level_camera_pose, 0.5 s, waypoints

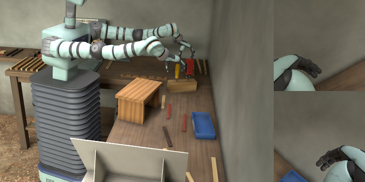R 203 554 1504, 15 93 34, 99 -16 0, 53, tips 13 7 105, 18 72 106, 4 72 105. L 321 609 1887, 4 100 -4, -99 3 -16, 64, tips 12 -1 104, 17 -77 105, 4 -78 105. Base. Camera 893, 1 41 91, 100 -2 0
R551639626515593534599484500053t500500500i500500500m500500500 L580652722504600496401503484064t500500500i500500500m500500500 B500500500

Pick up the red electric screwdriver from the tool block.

Rm500501500 L593655755498599510402500480064
